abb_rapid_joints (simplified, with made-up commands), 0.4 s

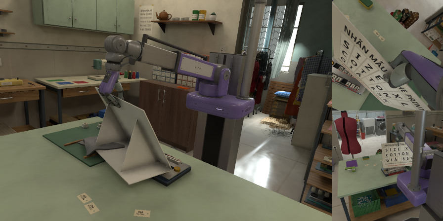R joints 11 100 177 2 -95 -4, 677 -105 278, -52 8 -85, 85 -9 -52, 0, tips 14 41 121, 20 54 121, 3 52 123, -13 50 119, -27 49 106. Torso joints 668. Base. Camera 1302 559 518, -79 -55 -27, -59 81 8
MoveAbsJ [11.3,100.5,176.7,1.7,-95.2,-4.5], v10, fine, tool0;
g_MoveTo 0.0;
Set_thumb [14.1,41.1,121.4];
Set_index [19.6,53.7,120.7];
Set_middle [2.6,51.7,122.7];
Set_ring [-12.7,49.8,119.4];
Set_little [-27.5,49.3,106.0];
Set_torso [667.8];
Set_base [0.0,0.0,0.0];

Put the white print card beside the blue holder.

MoveAbsJ [11.1,98.0,248.8,1.2,-102.2,-4.2], v800, fine, tool0;
Set_thumb [16.4,73.2,102.0];
Set_index [19.6,35.6,112.6];
Set_middle [4.8,41.0,116.9];
Set_ring [-12.2,47.1,118.7];
Set_little [-27.0,49.2,106.2];
Set_base [0.1,0.0,0.0];
